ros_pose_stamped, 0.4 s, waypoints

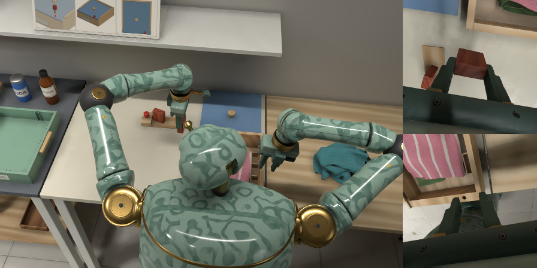R 359 -140 183, 1 21 -98, -1 -98 -21, 30. L 561 164 134, 1 2 -100, -100 9 -1, 45. Base. Camera -399 2 1213, 64 6 -77, 11 -99 2
right_pose: {position: {x: 0.3592, y: -0.1402, z: 0.1828}, orientation: {x: -0.995, y: 0.003, z: -0.004, w: 0.103}}
right_gripper: {position: 0.0297}
left_pose: {position: {x: 0.5615, y: 0.1642, z: 0.1340}, orientation: {x: -0.674, y: 0.738, z: 0.004, w: 0.010}}
left_gripper: {position: 0.0450}
base: {forward: 0.0000, left: 0.0000, turn_left: 0.000}

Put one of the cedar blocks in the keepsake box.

right_pose: {position: {x: 0.3593, y: -0.1404, z: 0.1828}, orientation: {x: -0.995, y: 0.003, z: -0.004, w: 0.102}}
left_pose: {position: {x: 0.5051, y: 0.0105, z: 0.1495}, orientation: {x: -0.700, y: 0.714, z: 0.002, w: 0.009}}
left_gripper: {position: 0.0354}
base: {forward: 0.0000, left: 0.0001, turn_left: 0.000}
